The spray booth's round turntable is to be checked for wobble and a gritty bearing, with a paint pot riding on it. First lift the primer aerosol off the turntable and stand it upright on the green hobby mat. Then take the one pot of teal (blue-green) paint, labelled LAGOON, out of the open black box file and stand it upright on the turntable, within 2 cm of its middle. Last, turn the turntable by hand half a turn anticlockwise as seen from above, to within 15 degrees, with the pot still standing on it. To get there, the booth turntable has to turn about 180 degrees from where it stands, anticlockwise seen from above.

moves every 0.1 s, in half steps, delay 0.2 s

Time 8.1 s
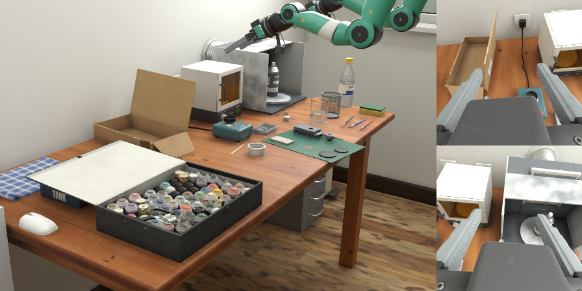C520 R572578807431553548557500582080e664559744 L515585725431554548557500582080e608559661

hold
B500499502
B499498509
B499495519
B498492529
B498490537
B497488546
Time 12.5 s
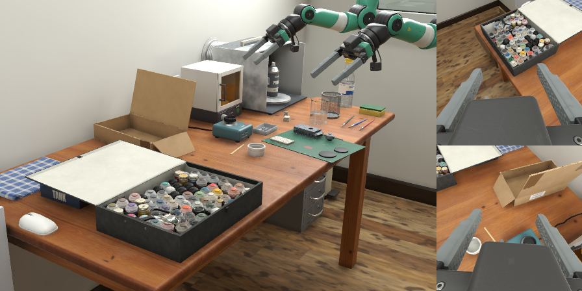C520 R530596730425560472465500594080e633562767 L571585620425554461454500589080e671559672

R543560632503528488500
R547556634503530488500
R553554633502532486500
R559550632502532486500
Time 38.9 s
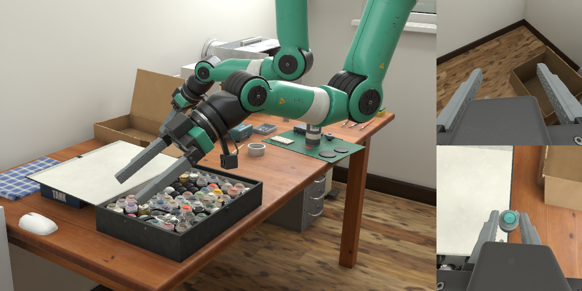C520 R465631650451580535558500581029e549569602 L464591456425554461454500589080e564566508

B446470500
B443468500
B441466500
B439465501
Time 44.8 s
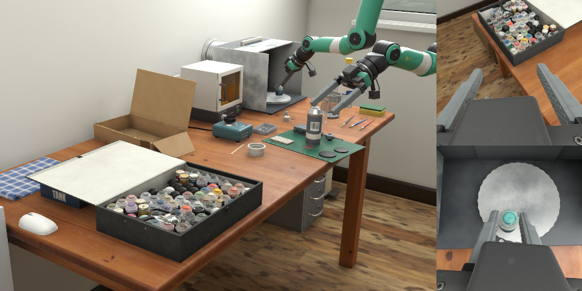C520 R570648850456582537565500576029e638582781 L572605620425554461454500589080e672580672

R478528537
R490522515
hold
hold
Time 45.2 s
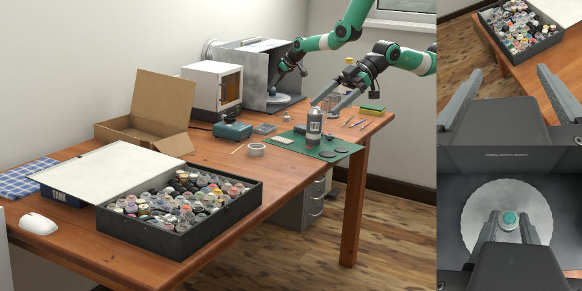C520 R565653860457583537565500576029e628578794 L572605620425554461454500589080e672580672

hold
hold
R500504498498500498515
hold
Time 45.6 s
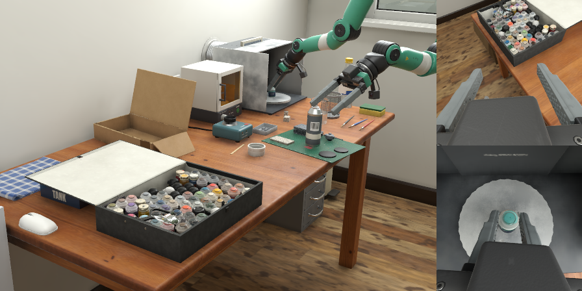C520 R565653860457582537565500576029e627577795 L572605620425554461454500589080e672580672

hold
R500504498500500500500
R500498498
R507482493
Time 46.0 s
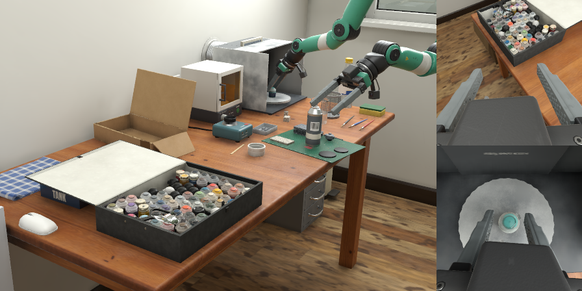C520 R564654860458583536565500576044e626577796 L572605620425554461454500589080e672580672

R510466485
R501464472504498498500
R481476460505496493500
R456498453509494491500
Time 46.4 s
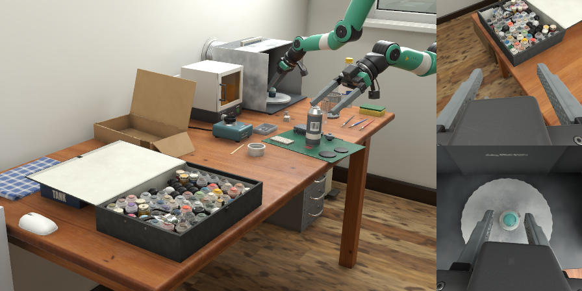C520 R565650859458583537565500576044e628578794 L572605620425554461454500589080e672580672

R440516450509492489500
R441524456509492491500
R452524465507494493500
R469516477506496495500
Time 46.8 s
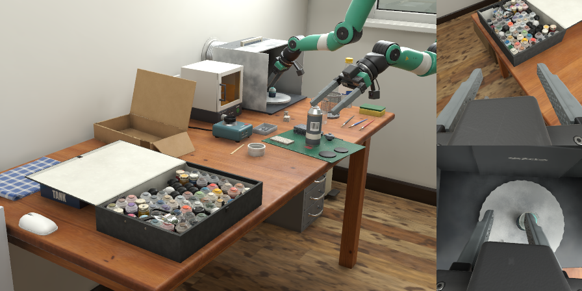C520 R559650852461583539563493578044e627579790 L572605620425554461454500589080e672580672

hold
hold
hold
hold
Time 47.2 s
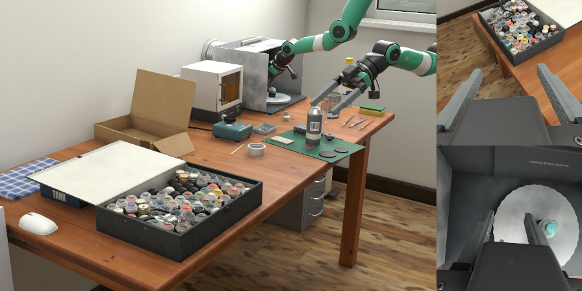C520 R554653848462583541561489579044e622577789 L572605620425554461454500589080e672580672

R500518500498500500462
R502534500
R502542502
R502538500
R500530500
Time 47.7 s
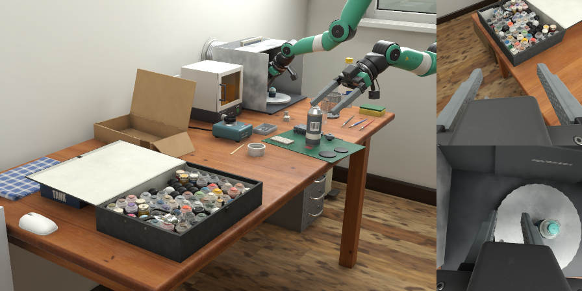C520 R554655848462583540561490579027e621577790 L572605620425554461454500589080e672580672

R500522498
R506514495
R513506492
R523506487500502500500
